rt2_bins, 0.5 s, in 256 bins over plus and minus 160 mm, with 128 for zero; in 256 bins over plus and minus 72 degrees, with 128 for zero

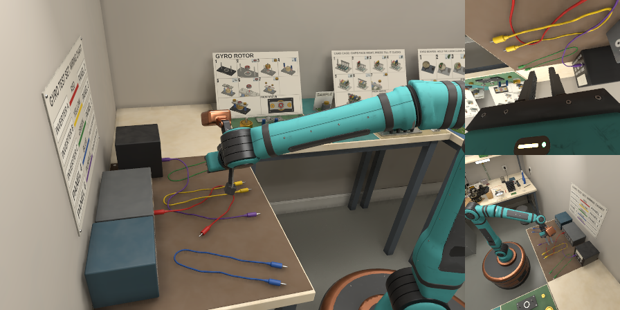R 632 -238 116, 21 -69 -69, 95 31 -2, 25. Base. Camera 638 604 663, -4 -86 -51, -100 3 4

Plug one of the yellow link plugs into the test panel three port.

0 104 117 118 125 126 67 196 128 128 128
